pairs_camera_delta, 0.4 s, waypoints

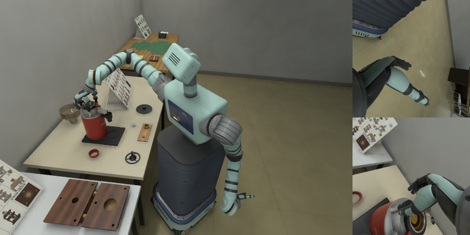R -525 -57 1059, -5 79 62, -99 6 -16, 47, tips 9 4 105, 17 63 105, 3 64 106. L 441 474 1137, 97 -15 17, 12 -28 -95, 81, tips 13 10 103, 18 -89 104, 3 -90 105. Base. Camera 1633, 5 -78 -62

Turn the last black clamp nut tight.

R: position x=-18 y=-3 z=+4 rotation rx=+0.0 ry=+0.0 rz=+0.1 grip=-14 thumb thumb_x=+7 thumb_y=+14 thumb_z=-1 index index_x=+0 index_y=+0 index_z=+0 middle middle_x=+0 middle_y=+0 middle_z=+0 | L: position x=-1 y=+1 z=-1 rotation rx=+0.1 ry=+0.0 rz=-0.1 | base forward=+0 left=+0 turn_left=+0.0
